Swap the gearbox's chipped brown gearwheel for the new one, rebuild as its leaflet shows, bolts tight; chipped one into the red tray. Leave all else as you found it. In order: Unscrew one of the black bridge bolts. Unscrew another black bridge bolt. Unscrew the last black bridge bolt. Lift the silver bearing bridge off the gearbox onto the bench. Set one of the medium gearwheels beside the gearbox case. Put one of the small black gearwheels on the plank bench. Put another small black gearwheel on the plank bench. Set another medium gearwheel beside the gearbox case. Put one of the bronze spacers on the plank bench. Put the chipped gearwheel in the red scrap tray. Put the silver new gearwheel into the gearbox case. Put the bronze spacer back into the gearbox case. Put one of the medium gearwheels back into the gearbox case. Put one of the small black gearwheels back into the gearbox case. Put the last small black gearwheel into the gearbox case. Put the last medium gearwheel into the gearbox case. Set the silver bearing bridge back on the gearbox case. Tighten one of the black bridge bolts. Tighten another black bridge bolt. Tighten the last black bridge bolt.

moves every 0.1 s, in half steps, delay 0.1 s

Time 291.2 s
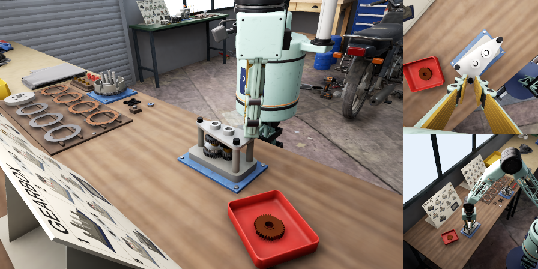C530 R528574383500600500502500600022e544389444

R500500500500414500500
R500500500500414500500
R500500500500414500500
R500500500500416500500
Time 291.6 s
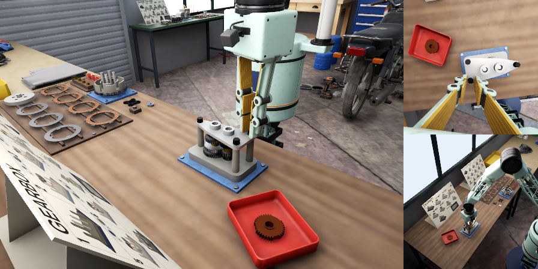C530 R528574383500600500443500582022e544389444

R500500500500416500500
R500500500500414500500
R500500500500414500500
R500500500500414500500
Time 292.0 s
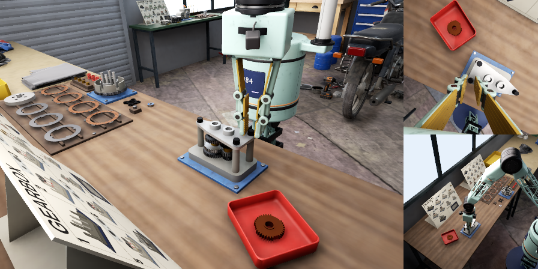C530 R528574383500600500406500534022e544389444

R500500500500416500500
R500500500500414500500
R500500500500414500500
R500500500500414500500
